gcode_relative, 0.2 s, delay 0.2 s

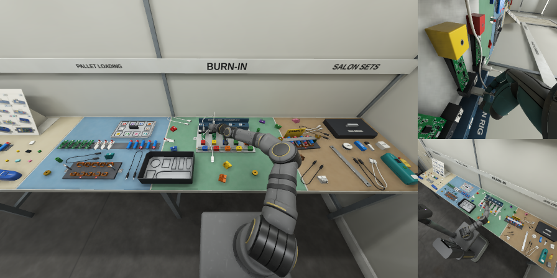R 704 123 58, 79 -10 -60, 21 97 12, 0, tips 13 33 88, 16 44 90, 6 38 53. Base. Head 0 48. Camera 15 158 699, 67 0 -74, 0 -100 0

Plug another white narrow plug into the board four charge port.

G91 G1 X1.1 Y0.7 Z9.2
M100 (thumb) -0.8 -3.0 2.6
M100 (index) -1.3 3.9 2.5
